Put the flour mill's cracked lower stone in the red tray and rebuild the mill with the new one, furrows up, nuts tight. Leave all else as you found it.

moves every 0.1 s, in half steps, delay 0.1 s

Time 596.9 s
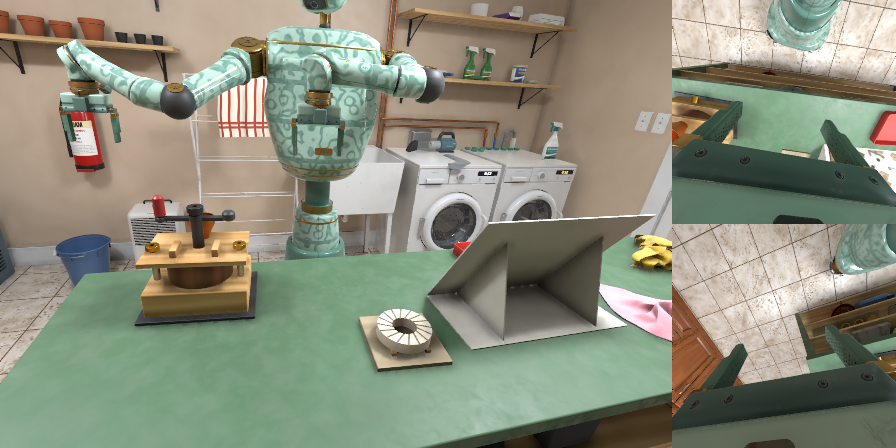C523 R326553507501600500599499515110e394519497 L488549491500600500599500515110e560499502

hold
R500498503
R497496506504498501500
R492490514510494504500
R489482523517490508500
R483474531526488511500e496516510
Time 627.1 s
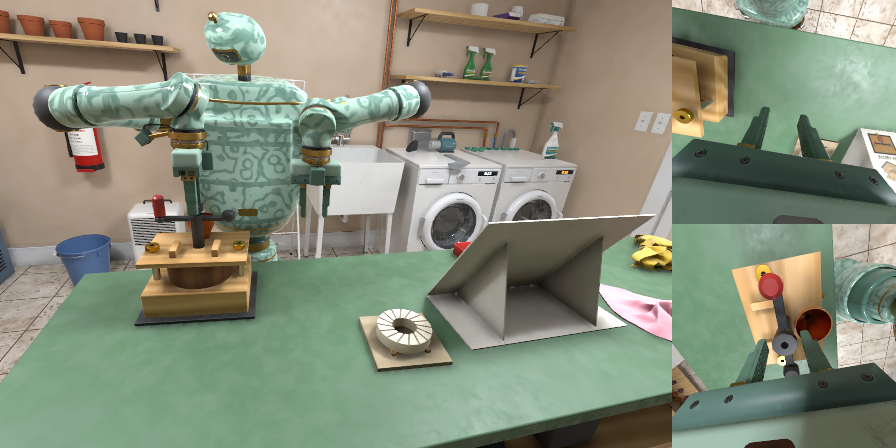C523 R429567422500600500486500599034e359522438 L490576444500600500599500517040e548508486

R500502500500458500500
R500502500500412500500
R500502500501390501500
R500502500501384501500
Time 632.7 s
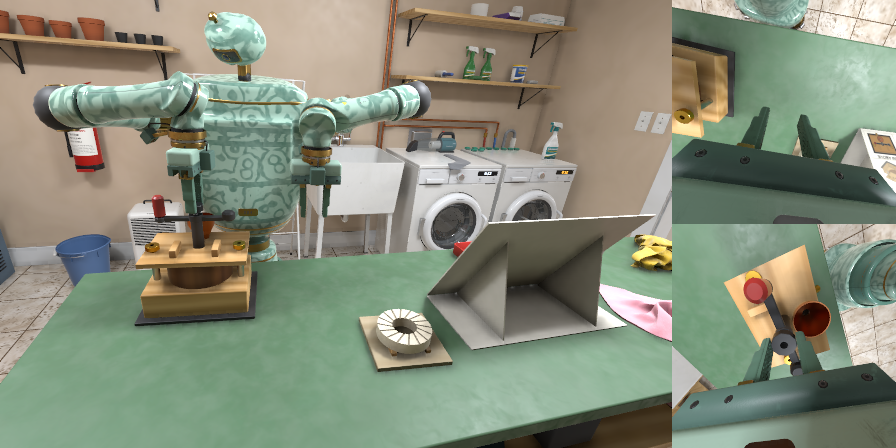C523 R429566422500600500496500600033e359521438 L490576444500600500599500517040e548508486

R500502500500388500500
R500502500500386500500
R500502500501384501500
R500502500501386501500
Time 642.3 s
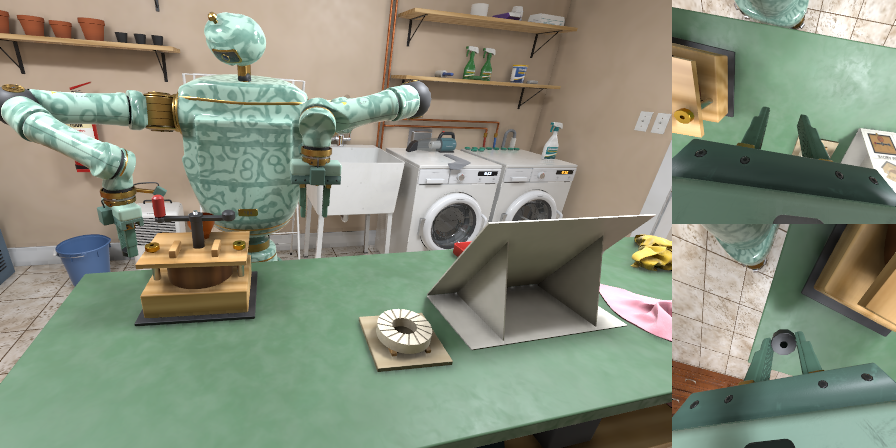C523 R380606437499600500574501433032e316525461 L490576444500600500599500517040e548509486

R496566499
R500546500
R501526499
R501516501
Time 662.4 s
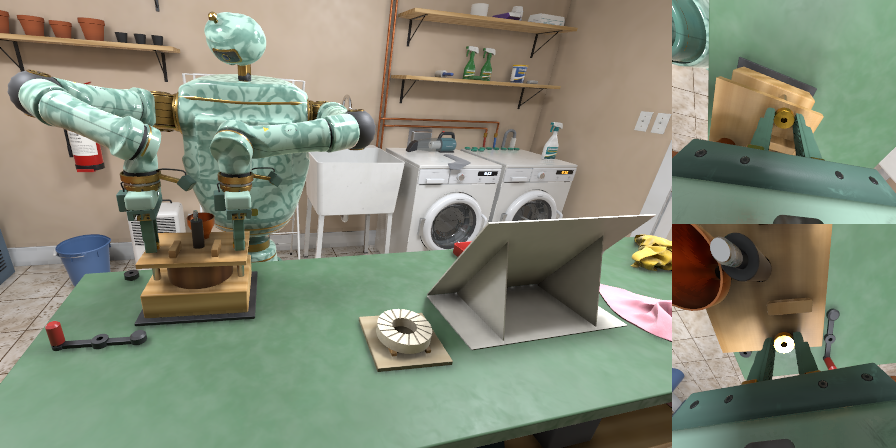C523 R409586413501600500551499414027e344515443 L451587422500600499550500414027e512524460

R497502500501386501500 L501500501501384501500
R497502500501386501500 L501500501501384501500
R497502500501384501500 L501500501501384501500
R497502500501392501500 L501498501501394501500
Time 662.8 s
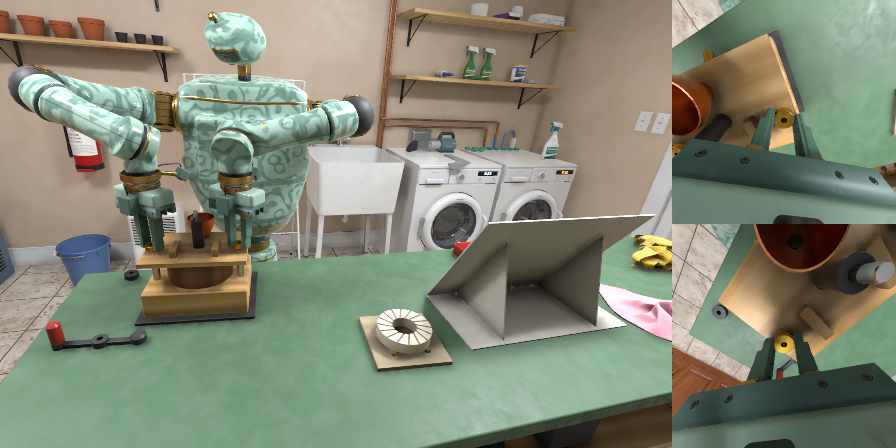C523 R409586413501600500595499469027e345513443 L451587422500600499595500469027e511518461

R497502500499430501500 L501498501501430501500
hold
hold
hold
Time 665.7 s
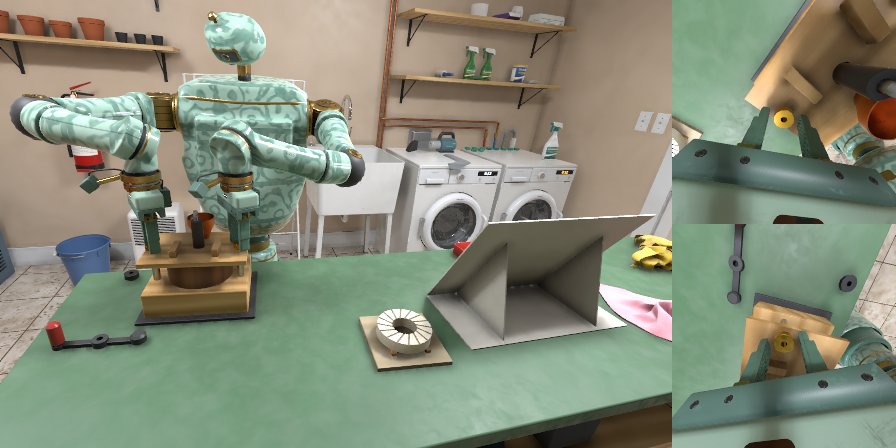C523 R408586413500600500448500585040e342528443 L451587422500600500448500586040e508550462

R501502501500518500500 L499502501500518500500
R500500500500458500500 L499502501500456500500
R500500500500410500500 L499502501500410500500
R500500500500390500500 L499502501500390500500e513474496
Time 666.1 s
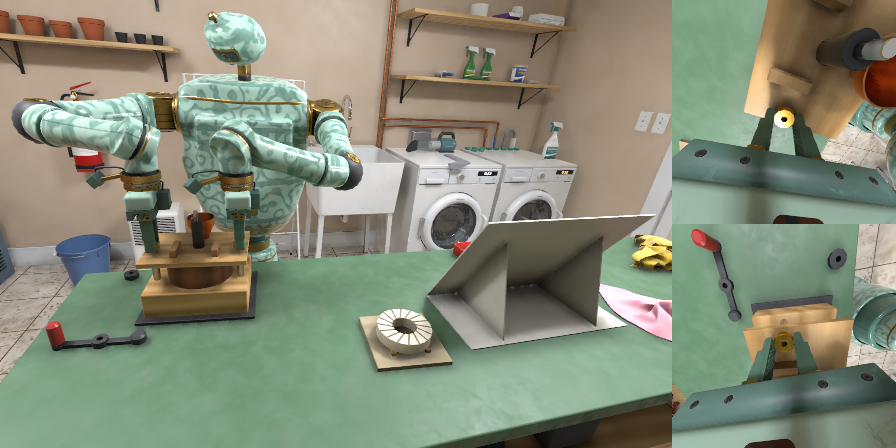C523 R408586413500600500464500593027e342529443 L451586422500600500464500593026e508551462

R500500500500386500500 L500502500500386500500
R500500500500386500500 L500502500500384500500
R500500500500386500500 L500502500500386500500
R500500500500386500500 L500502500500386500500
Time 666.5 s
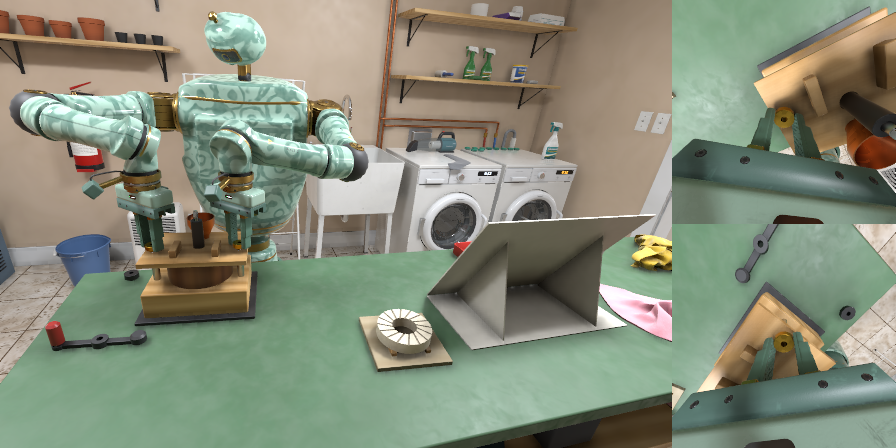C523 R408586413500600500407500537027e343525443 L451586422500600500407500537026e510545461

R500500500500388500500 L500502500500386500500
R500500500500388500500 L501502499500388500500e506474497
R500500500501386501500 L501502499500388500500
R500500500501386501500 L503500500500386500500
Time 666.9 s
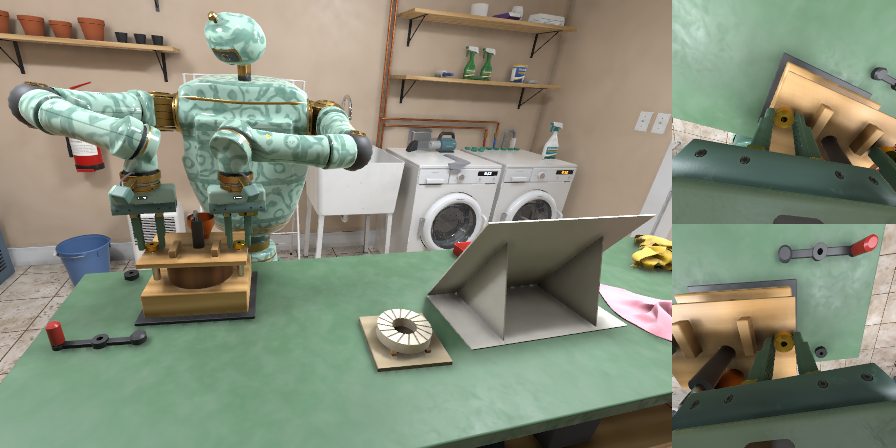C523 R408586413500600500415500447027e343520443 L451586422500600500415500448026e512536460

R500500500500388500500 L503500500500386500500
R500500500500388500500 L503500500500388500500
R500500500500388500500 L503500500500388500500
R501500501500388500500 L503500500500386500500
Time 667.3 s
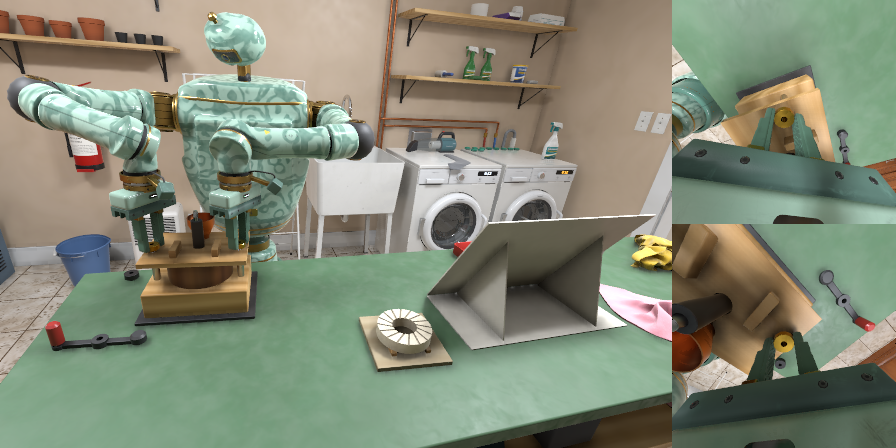C523 R408586413500600500471500404027e344518443 L451586422500600500471500404026e512531460

R501500501501386501500 L503500500500386500500
R501500501501386501500 L503500503501388501500
R501500501500386500500 L503500503501388501500
R501500501500386500500 L503500503503386500500
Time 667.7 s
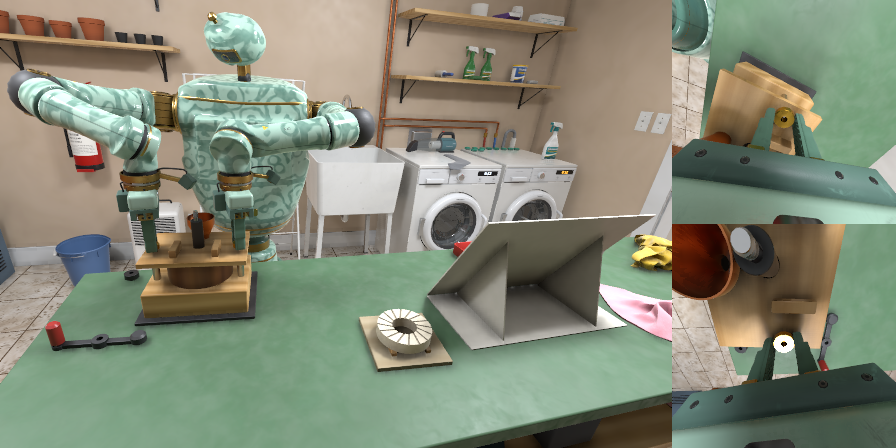C523 R408586413500600500551500414027e344515443 L451586421500600499551500414026e512524460

R501500501501386501500 L503500503503386500500
R501500501501388501500 L503500503500386500500
R501500501501394501500 L501500504500394500500
R501500501501432501500 L500500503501432501500
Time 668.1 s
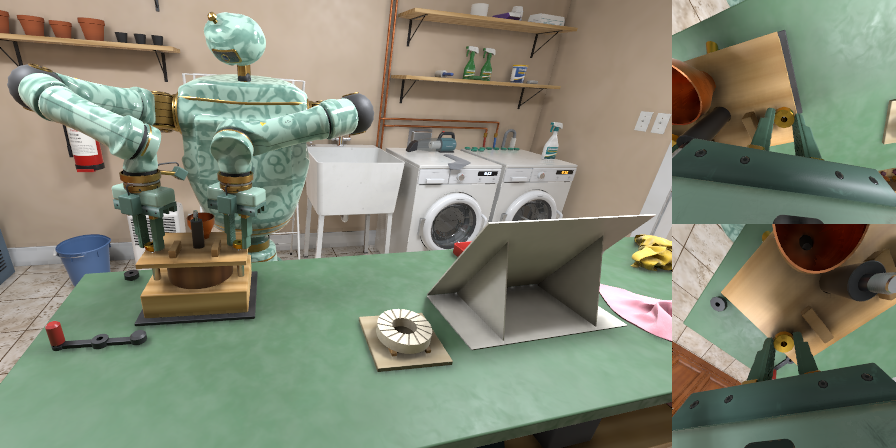C523 R408586413500600499599500489027e345512443 L451586421500600499599500490026e510514461

R500500503501474501500
L500500503500496500500
hold
hold
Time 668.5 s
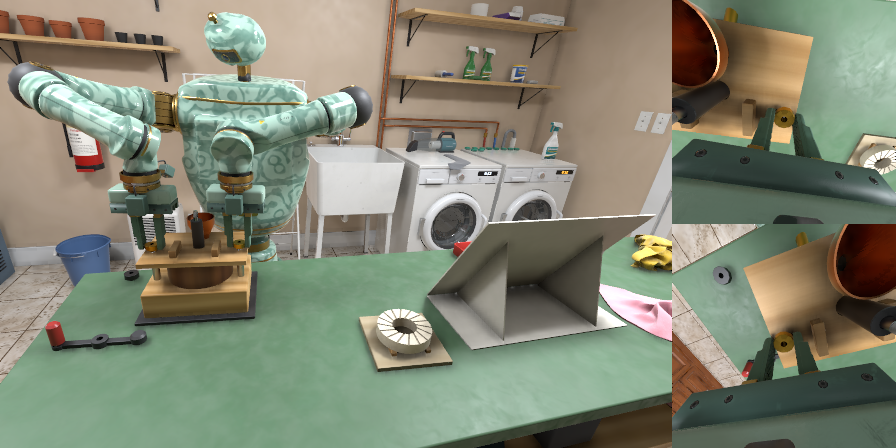C523 R408586413500600500599500510027e345512444 L451586421500600500599500510026e510513461

R501500501500502500514 L500498503500500500514
R501498501500508500500 L500498503500508500500
R500498500500546500500 L500498503500548500500
R500498500500588500500 L501498501500588500500
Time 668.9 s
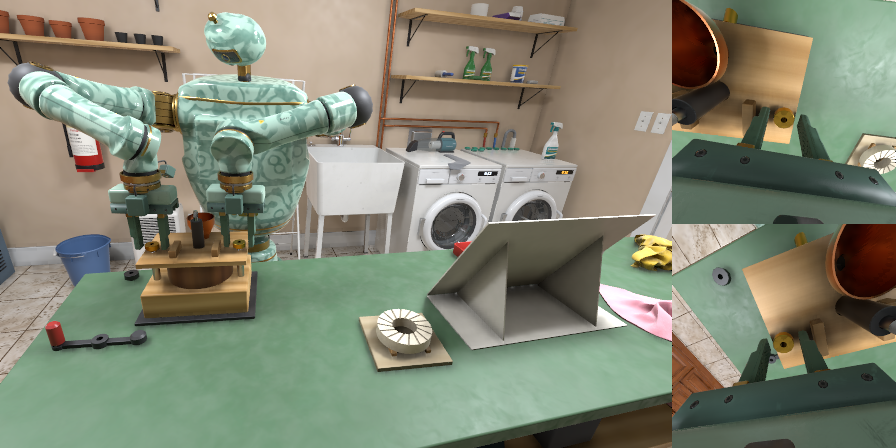C523 R409586413500600500600500505041e345512443 L451586422500600500600500505040e510514461

R499500501500610500500 L500498500500610500500
R499498501499614501500 L500500500500614500500
R500498500499614501500 L501500501499614499500
R501500501500614500500e497506500 L501500501499612499500
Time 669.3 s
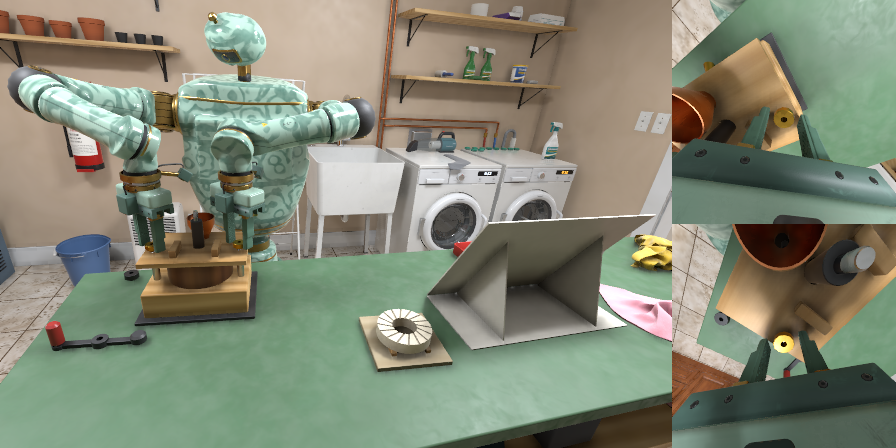C523 R408586413500600500580500440041e345514443 L451586422499600500580501440040e512520461

R501500501499614499500 L499500501499614499500
R499498501499612499500 L499500501500612500500
R499498501500612500500 L500500503500612500500
R500500500500612500500 L501500501499612499500
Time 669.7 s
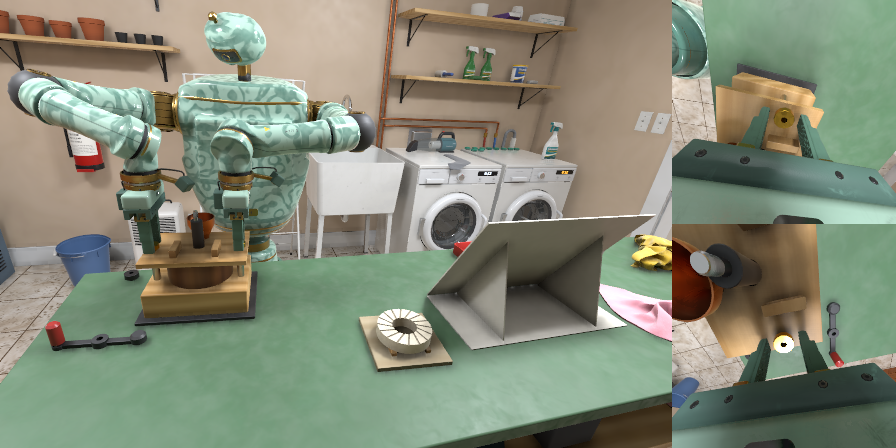C523 R408586413500600500510500400041e344516443 L451586422499600500510500400040e513528460

R501500501499614501500 L500500500499614499500
R500500503499612501500 L499500501499612499500
R499498501499612499500 L499500501500612500500
R500498500499614499500 L499500501500614500500
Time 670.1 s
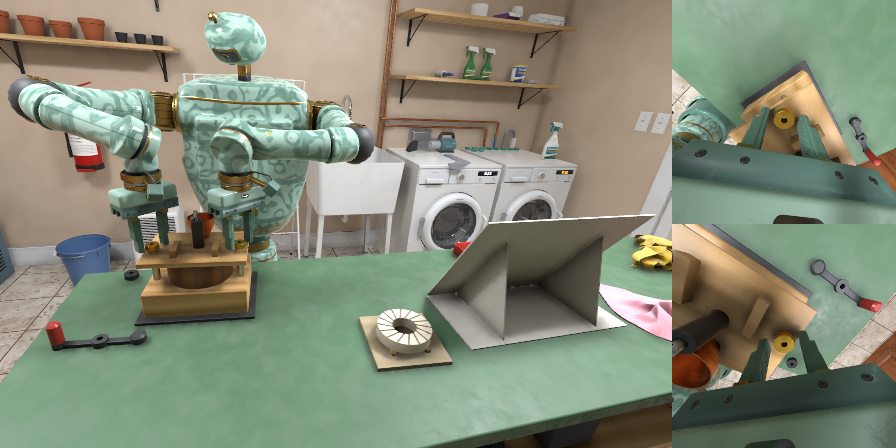C523 R408586413500600500434500425041e344519443 L451586422500600500434500425040e513535460

R501500501500614500500 L500500500499612499500
R501500501500614500500 L501500501499614499500
R501500501500612500500 L501500501500614500500
R500500500499612501500 L499500501500612500500e490538504
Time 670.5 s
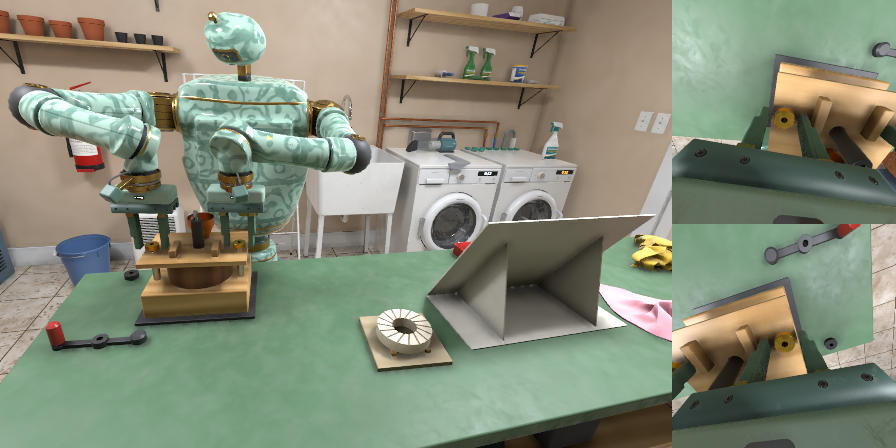C523 R409586413500600500400500509041e343523443 L451586422500600500400500510040e511543461

R499500501499614501500 L499500501500612500500
R500498503500612500500 L500500503500612500500
R501498501499612499500 L501498501499614499500
R500500500500606500460 L500500500499606499460
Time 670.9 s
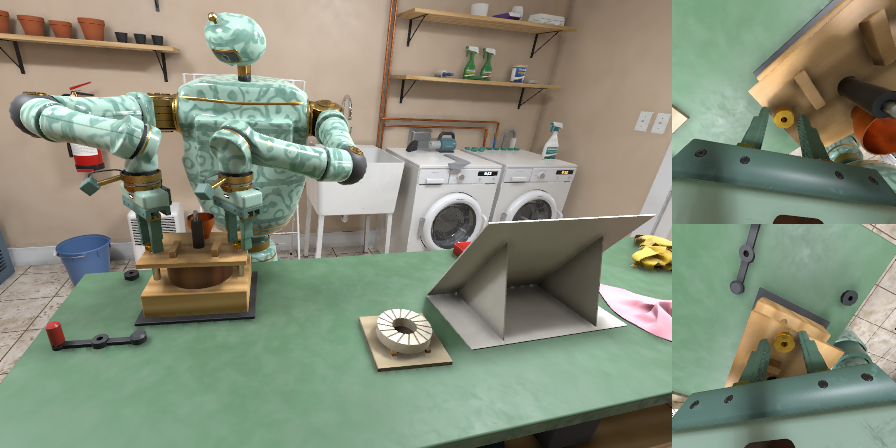C523 R408586413500600500432500573041e342526443 L451586422500600501432499573040e509548462

R499502501500568500500 L500502500500568500500e486524506
R500502500500518500500 L499502501500516500500
R500502500500458500500 L499502501500456500500
R500502500500410500500 L499502501501412501500
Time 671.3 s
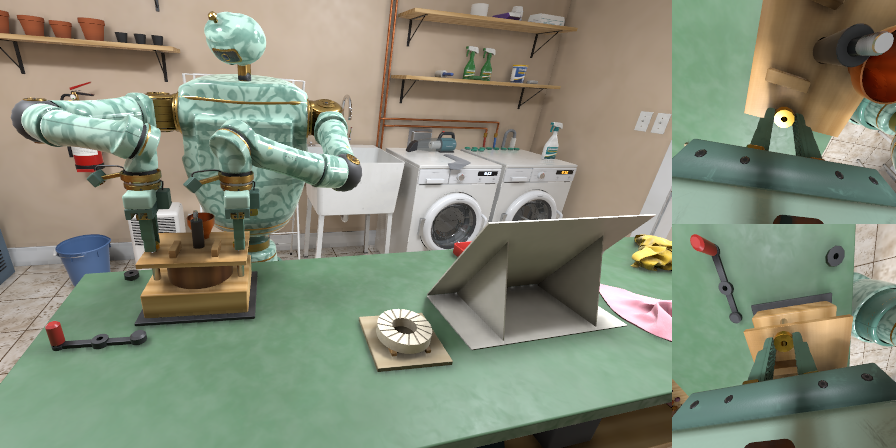C523 R408586413500600500471500596025e342528443 L451586422500600500471500596027e507552463

R500502500500388500500 L499502501501390501500
R500502500500386500500 L499502501500386500500e514472494
R500502500500386500500 L500502500500386500500
R500502500500386500500 L500502500501384501500
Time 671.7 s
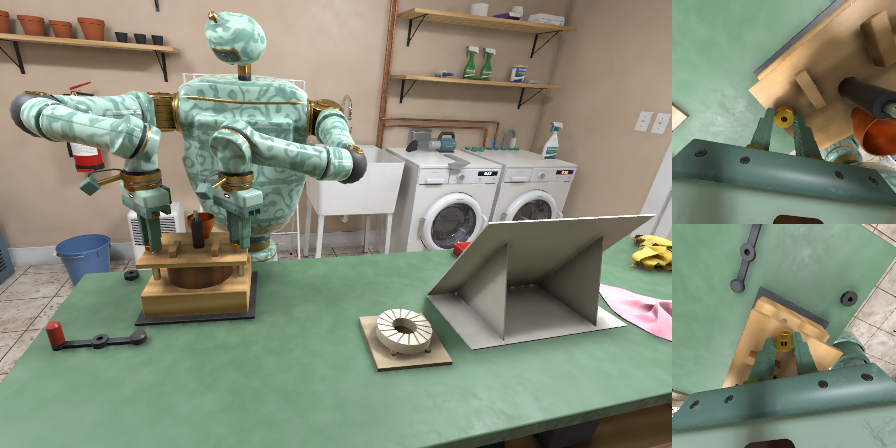C523 R408586413500600500417500556025e342525443 L451586422500600500417500556027e510547462

R500502500501386501500 L500502500500386500500
R500502500501386501500 L500502500500386500500
R501502499500386500500 L501502499501386501500
R501502499500386500500 L501500499500388500500
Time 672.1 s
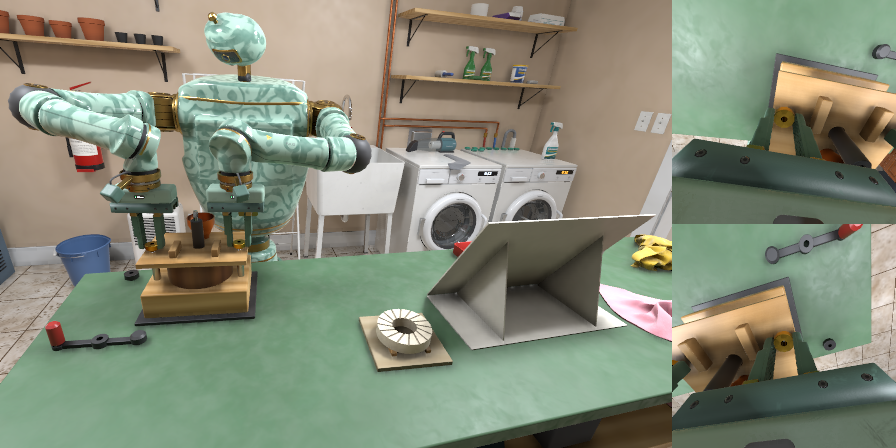C523 R408586413500600500403500476025e343522443 L451586422500600500403500476027e512539461

R501502499500386500500 L501500499500386500500e501474499
R500502500500386500500 L503500500500386500500
R500502500500386500500 L503500500500386500500
R500502500501386501500 L503500500500388500500
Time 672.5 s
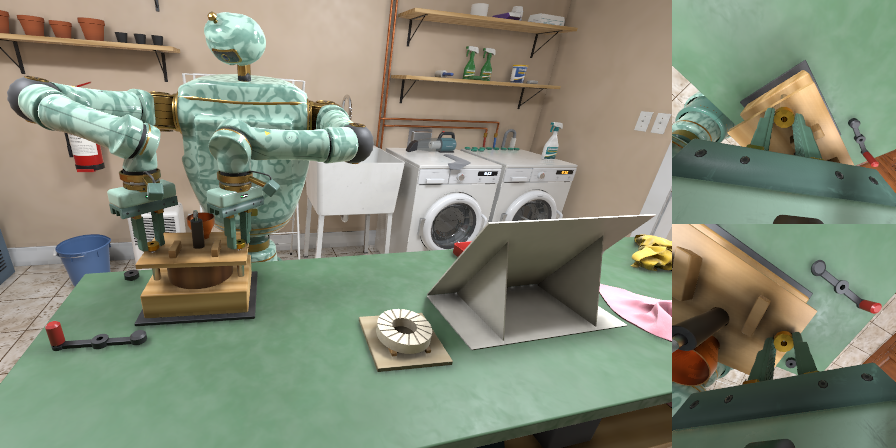C523 R408586413501600500461500408025e343517443 L451586422500600500462500408027e512531460

R501502501501386501500 L503500500500388500500
R501502501500386500500 L504500501500386500500
R501502501500386500500 L504500501500386500500
R501502501501386501500 L503500503500388500500
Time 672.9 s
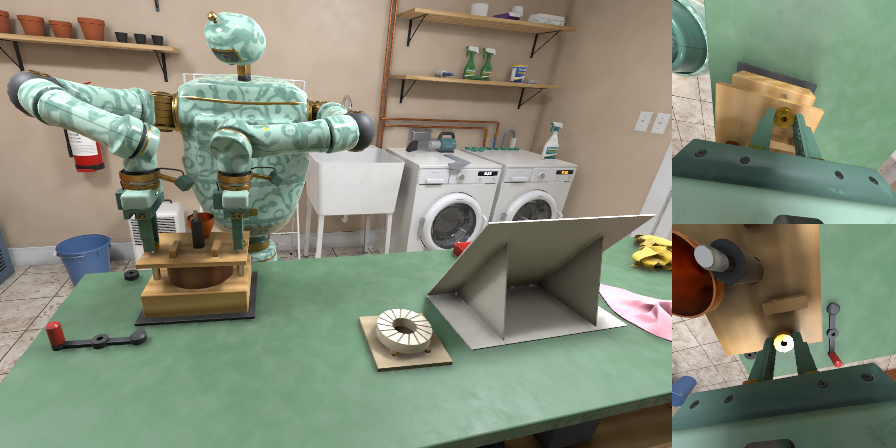C523 R408585413501600500532500405025e344515443 L451586422500600500533500406027e512526460

R501502501501386501500 L503500503500388500500
R501502501501386501500 L503500503501388501500
R501502501501386501500 L503500503501386501500
R501502501501394501500 L501500504501394501500
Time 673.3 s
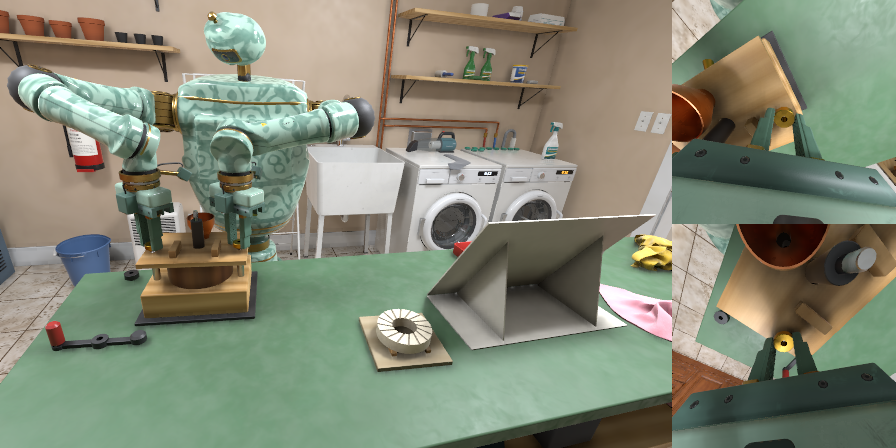C523 R408585413501600500595499470025e345512444 L451586421500600499595500470027e511516461

R500502503500432500500 L501500504501432501500
hold
hold
hold
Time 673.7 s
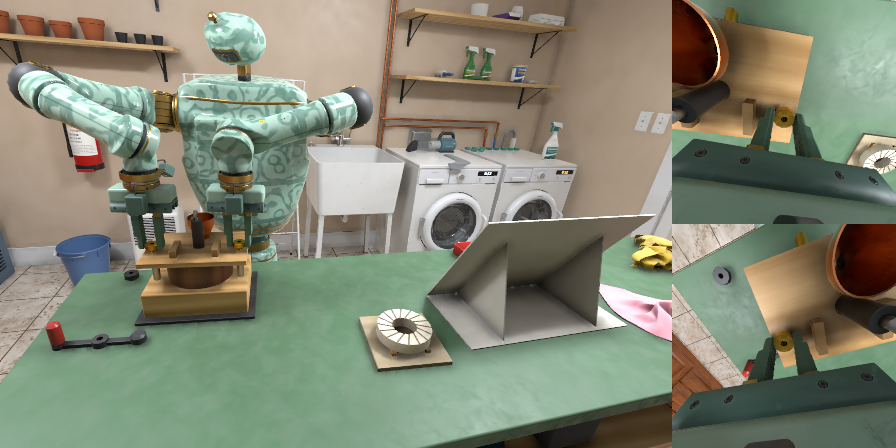C523 R409585413501600500600499510025e345512444 L451586421500600499599500510027e510514461

R500500503501500501515 L500498503500502500513
R500500503501508501500 L500498503501508499500
R500498500500546500500 L500498503500548500500
R500498500497588500500 L500498503500590500500
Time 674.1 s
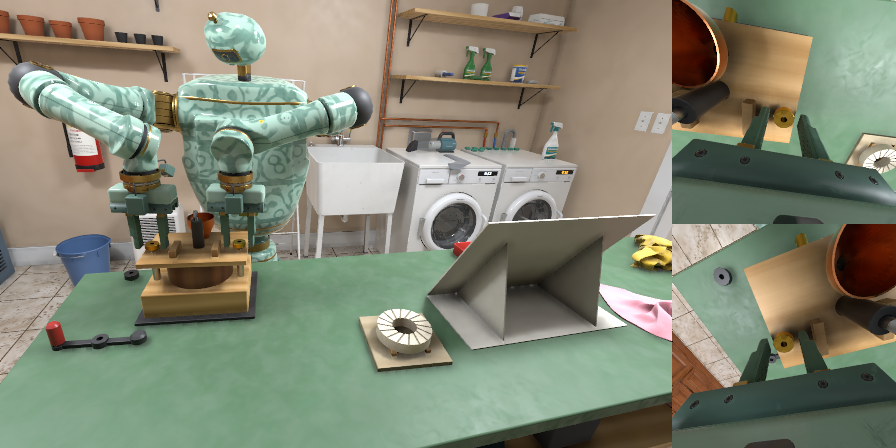C523 R409586413500600500600500508040e345512444 L451586422500600500600500509040e510514461

R500500500499610501500 L500500503500610500500
R501500501500614500500e501504499 L500498500500612500500
R501498501499614499500 L500498500500612500500
R499498501499612499500 L501500501499612499500
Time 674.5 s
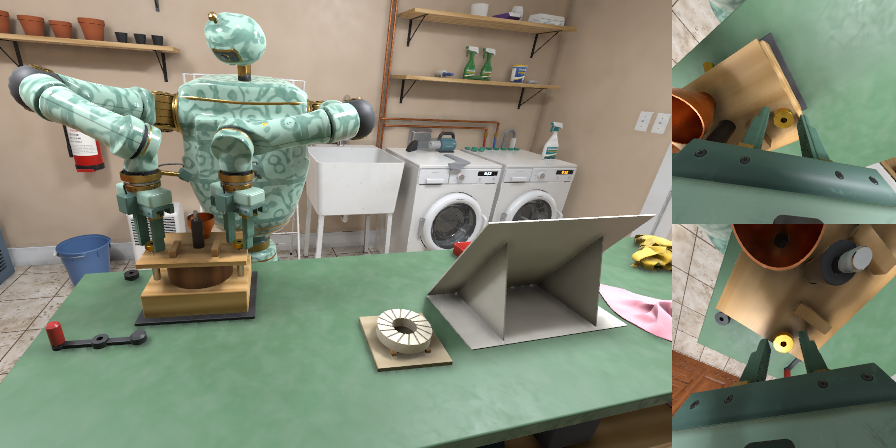C523 R409586413500600500580500440040e345513443 L451586422499600500580500440040e512521461

R499500501500612500500 L500502503499612499500
R499500501500612500500 L499500501501614499500
R501498501500614500500 L500500500501614499500
R501500501500612500500 L499500501499612499500
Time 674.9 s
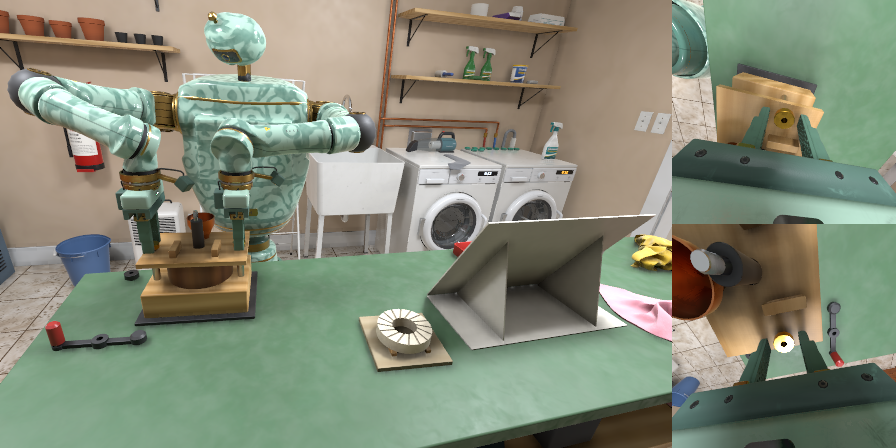C523 R408585413500600500500500400040e344516443 L451586422500600501499501400040e513530460

R501500501499612501500 L499500501497612500500
R499500501499614501500 L501500501500614500500
R500500500497614500500 L501500501500612500500
R500498500499614499500 L499500501500612500500
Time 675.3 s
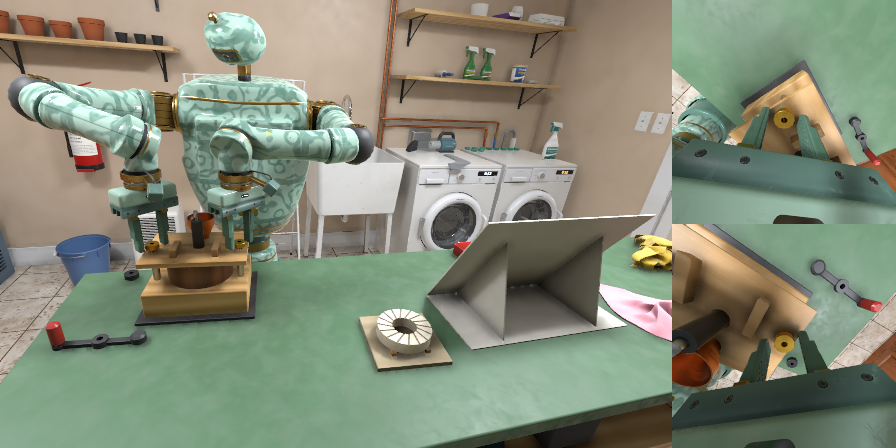C523 R408586413500600500426500433040e344519443 L451586422500600500426500433040e512537461

R500498503500612500500 L499500501499614499500
R500500503500612500500 L499500501499614499500
R500500500499614501500 L501500501500614500500
R500500500499614501500 L501500501500612500500
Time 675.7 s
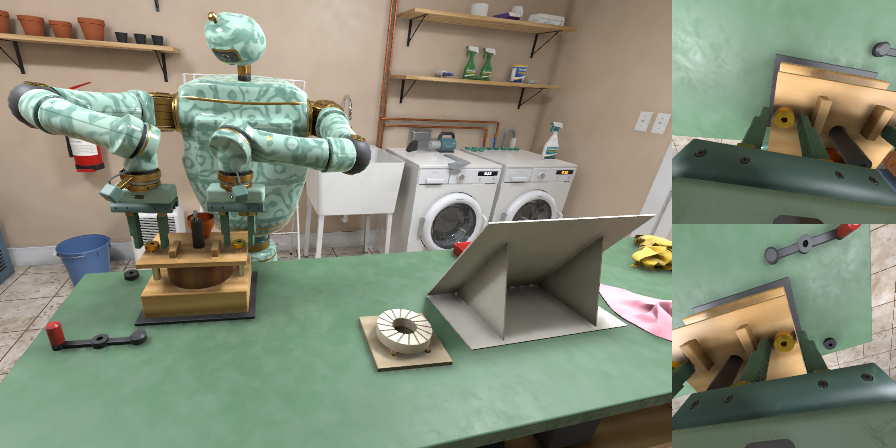C523 R408585413500600500400500498040e343522443 L451586422500600500400500499040e511541461

R501498501500612500500 L500500500500612500500
R501498501499612499500 L499500501500614500500e484538504
R499500501499612499500 L499500501500612500500
R499500501500606500460 L501500501499604499460
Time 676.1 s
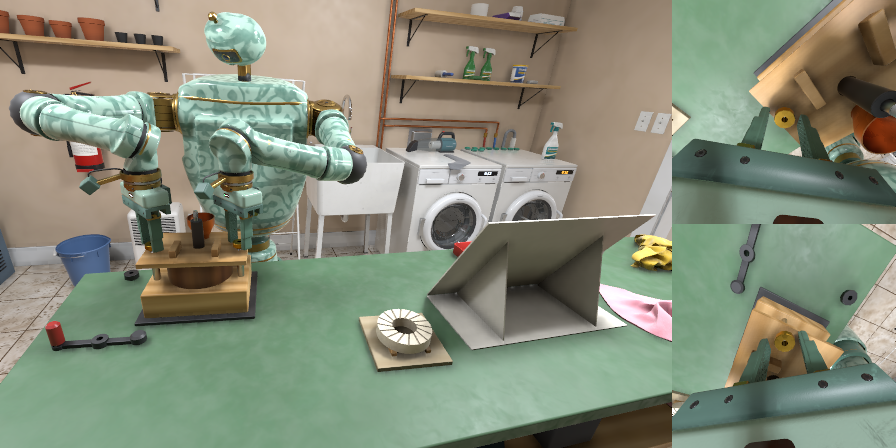C523 R409585413500600500439500579040e342527443 L451586422500600501440499580040e508550462

R501500501500568500500 L501500501499568499500
R501502501500518500500 L499502501500518500500
R501502501500458500500 L500500500500458500500
R501502501500410500500 L501500501500412500500e511478497
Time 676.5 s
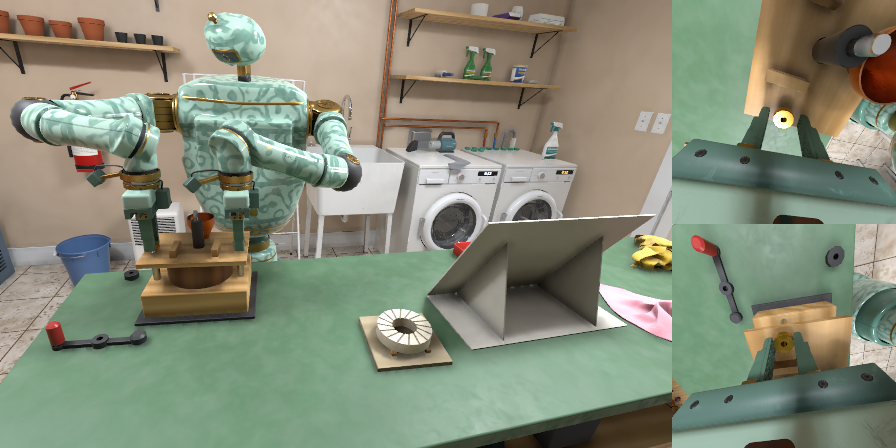C523 R408585413500600500475500597027e342528443 L451586422500600500474500597040e507552462

R501502501500388500500 L500498503499390501500
R501502501500384500500 L501498501500384500500
R501502501500384500500 L501498501500384500500
R501502501500384500500 L500498500500386500500
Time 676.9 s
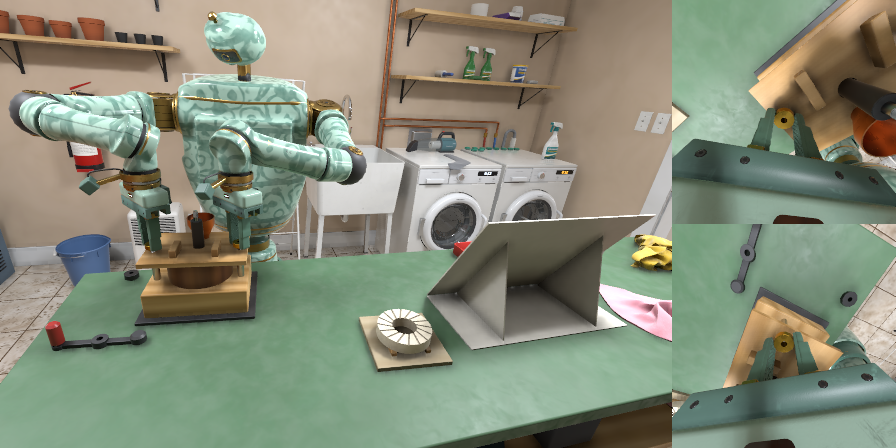C523 R408585413500600500417500556027e342525443 L451586422500600500417500556026e510547462

R501502501501386501500 L501498501500386500500e508470497
R501502501501386501500 L501498501500388500500
R501502501500384500500 L501498501500386500500
R501502501500386500500 L501498501500386500500
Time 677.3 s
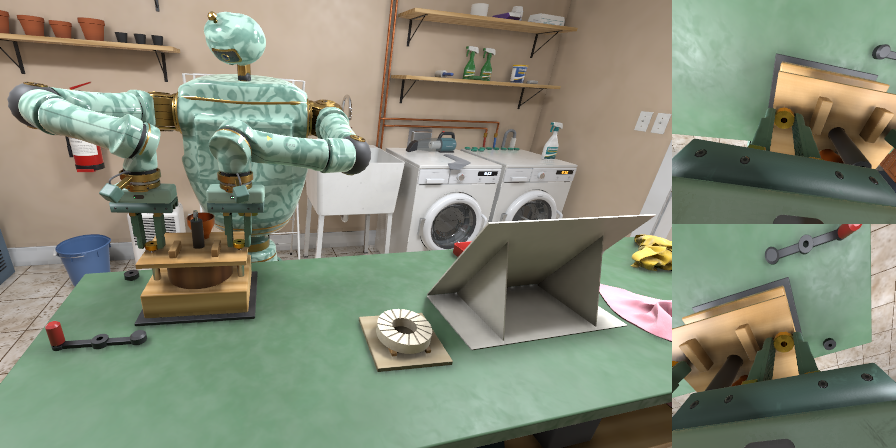C523 R408585413500600500406500467027e343520443 L451586422500600500406500466025e512538461

R500502500500386500500 L501498501500386500500
R500502500500386500500 L501498501500386500500
R500502500500384500500 L501498501500388500500
R500502500500384500500 L501498501500388500500
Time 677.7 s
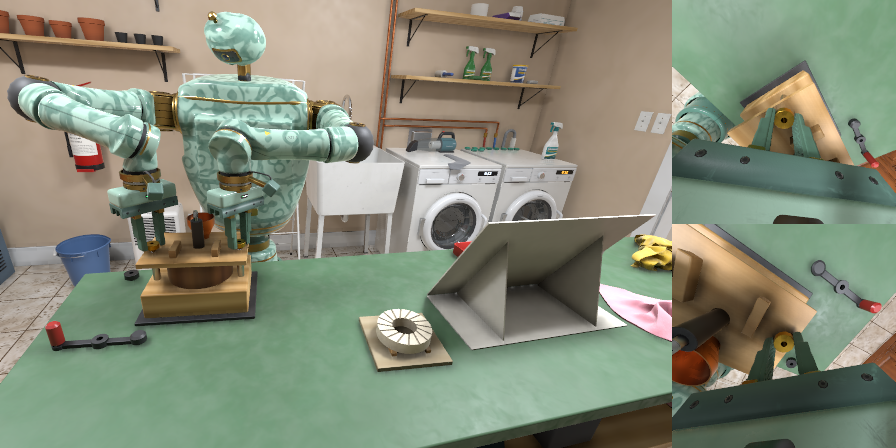C523 R408585413500600500460500408027e344517443 L451586422500600500462500408025e512531460

R500502500500386500500 L501498501499386501500
R500502500500386500500 L501496501499386501500
R500502500500386500500 L501496501500388500500
R500502500501384501500 L501496501500386500500
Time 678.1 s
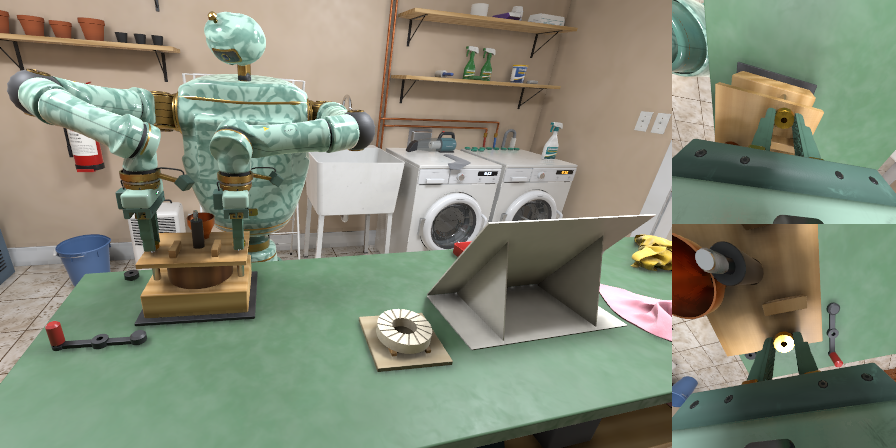C523 R408585413501600500531500405027e344515443 L451586422500600500533500405025e512525460

R500502500501386501500 L501496501500388500500
R500502500500386500500 L501496501501386501500
R500502500500386500500 L501496501501386501500
R500502500500392500500 L500496503500394500500
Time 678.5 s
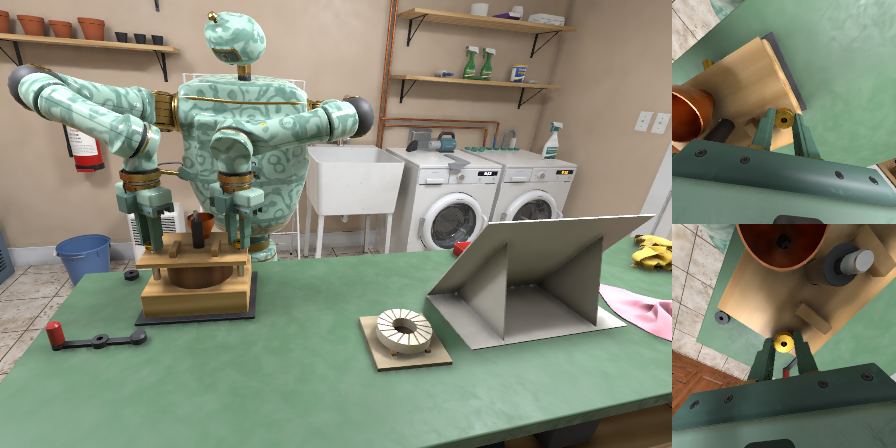C523 R408585413501600500595499469027e345512444 L451586421500600500595500470025e510516461

R500502500500430500500 L500496503500432500500
hold
R500502500500494500500
hold
